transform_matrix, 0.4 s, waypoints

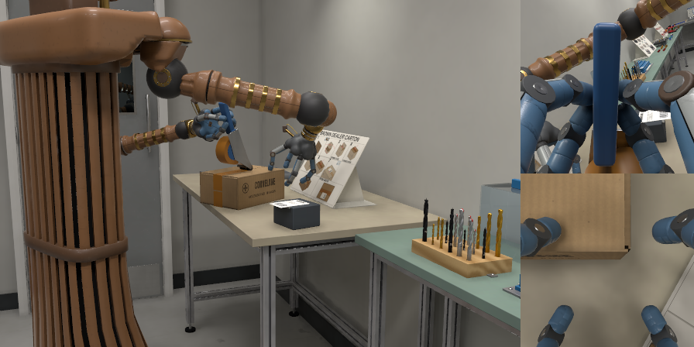R 715 -202 112, -3 53 -85, 71 -59 -39, 121, tips 0 -71 179, 69 0 179, 0 70 179, -69 0 179. L 501 -79 328, -9 -98 17, -89 16 42, 22, tips 0 23 178, 22 -5 177, 10 -18 175, -16 7 174. Base. Camera -1011 -1581 467, 74 65 -16, 66 -75 0
right matrix: 0.704 0.709 -0.025 0.715 0.612 -0.589 0.527 -0.202 0.359 -0.387 -0.849 0.112; gripper: 0.121; thumb: 0.000 -0.071 0.179; index: 0.069 0.000 0.179; middle: 0.000 0.070 0.179; ring: -0.069 0.000 0.179
left matrix: 0.444 -0.892 -0.087 0.501 0.119 0.155 -0.981 -0.079 0.888 0.425 0.174 0.328; gripper: 0.022; thumb: 0.000 0.023 0.178; index: 0.022 -0.005 0.177; middle: 0.010 -0.018 0.175; ring: -0.016 0.007 0.174
base: 0.000 0.000 0.000

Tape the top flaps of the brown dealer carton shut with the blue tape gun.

right matrix: 0.696 0.718 -0.007 0.691 0.624 -0.601 0.500 -0.203 0.355 -0.352 -0.866 0.103; gripper: 0.105; thumb: 0.000 -0.061 0.178
left matrix: 0.452 -0.888 -0.079 0.506 0.113 0.145 -0.983 -0.078 0.885 0.436 0.166 0.323; gripper: 0.007; thumb: 0.000 0.003 0.167; index: -0.003 0.000 0.162; middle: 0.000 0.002 0.162; ring: 0.001 0.000 0.163
base: 0.023 0.001 0.000
